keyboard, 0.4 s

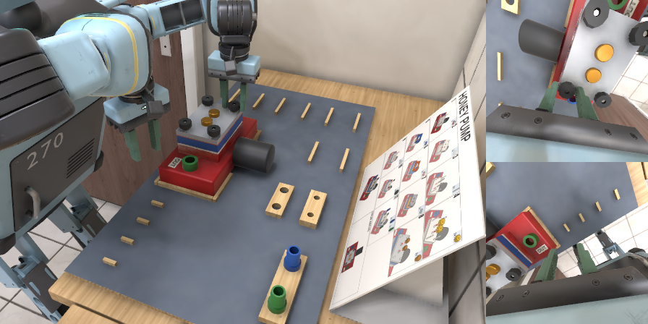R -188 471 633, 0 100 0, -68 0 -74, 38. L -15 485 839, 0 100 0, -96 0 29, 34. Base. Camera 626, 1 62 78, 100 -1 0

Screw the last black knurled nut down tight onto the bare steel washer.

L> e4 x13
